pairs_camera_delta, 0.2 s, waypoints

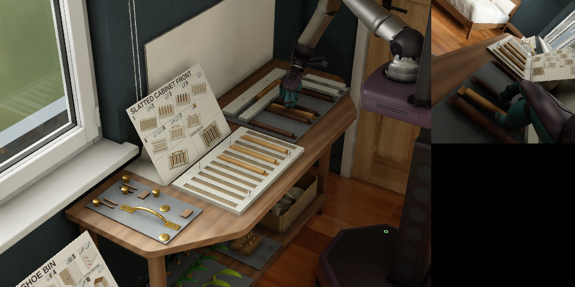R 312 -158 2656, -1 85 52, -50 45 -74, 21, tips 15 29 124, 24 65 126, 6 66 125, -10 40 66, -21 39 59. Base. Camera 1382, -1 -83 -55

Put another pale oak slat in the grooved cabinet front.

position x=+1 y=+2 z=+2 rotation rx=+0.0 ry=+0.2 rz=+0.1 grip=-1 thumb thumb_x=+0 thumb_y=+2 thumb_z=+0 index index_x=+0 index_y=-2 index_z=-1 middle middle_x=+0 middle_y=-1 middle_z=+0 ring ring_x=+0 ring_y=+0 ring_z=+0 little little_x=+0 little_y=+0 little_z=+0 | base forward=+0 left=+0 turn_left=+0.0
